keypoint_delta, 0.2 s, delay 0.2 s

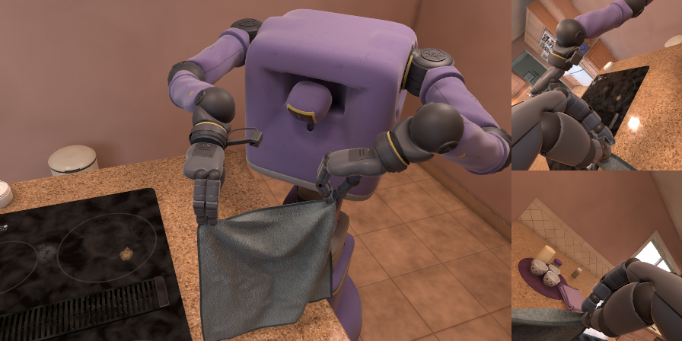R -61 430 478, -5 86 -50, -8 -50 -86, 0, tips 18 33 107, 26 44 107, 7 44 107. L 147 434 546, -17 99 3, 97 17 -18, 0, tips 17 -32 107, 26 -44 107, 7 -44 107. Camera 732, 2 58 81, 100 -3 0

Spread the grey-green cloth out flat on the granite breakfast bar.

R500500500t502527488i500484491m500491495 L500500500t503474489i500517490m500510494
